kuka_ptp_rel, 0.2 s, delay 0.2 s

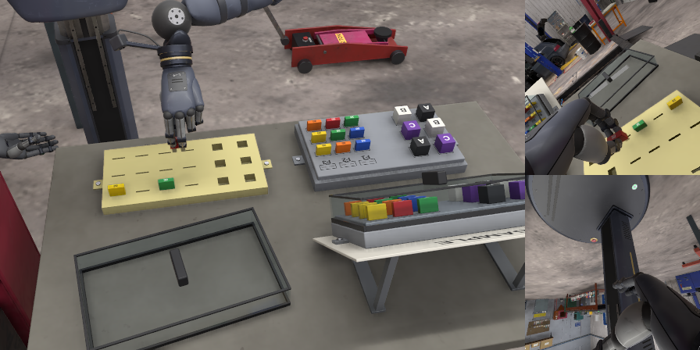R joints 1 53 -86 74 -27 53 -129, 60 -171 684, 5 98 20, -58 19 -80, 96, tips 15 -12 123, 21 106 124, 4 106 125, -13 107 122, -28 104 102. L joints 76 52 -89 125 39 -72 74, 497 152 982, 4 -2 -100, -99 12 -4, 4, tips 15 -38 124, 24 -56 125, 5 -57 125, -9 -41 57, -21 -40 52. Torso joints 747. Base. Camera 1305 79 1666, -68 21 -70, 29 96 0

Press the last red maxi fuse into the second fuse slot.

R: PTP_REL {A1 0.00, A2 0.01, A3 0.01, A4 -0.02, A5 0.01, A6 0.05, A7 -0.01}
L: PTP_REL {A1 0.59, A2 6.08, A3 -0.17, A4 -3.94, A5 4.56, A6 6.66, A7 -7.86}
L: GRIP(0.0)
L: SET_little({little_x -0.8, little_y -1.7, little_z -1.6})
